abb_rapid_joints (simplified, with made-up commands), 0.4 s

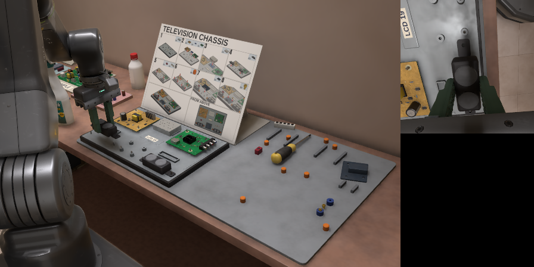R joints -50 41 92 0 47 142, 415 322 780, 0 0 -100, -100 3 0, 32. Torso joints 351. Base. Camera -167 -620 1355, 61 61 -50, 68 -73 -7
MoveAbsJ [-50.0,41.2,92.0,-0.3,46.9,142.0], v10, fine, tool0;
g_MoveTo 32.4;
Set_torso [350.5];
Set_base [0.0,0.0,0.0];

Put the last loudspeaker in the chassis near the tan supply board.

MoveAbsJ [-51.7,44.2,89.0,0.1,47.0,141.8], v80, fine, tool0;
g_MoveTo 26.5;
Set_base [-0.1,0.1,0.0];
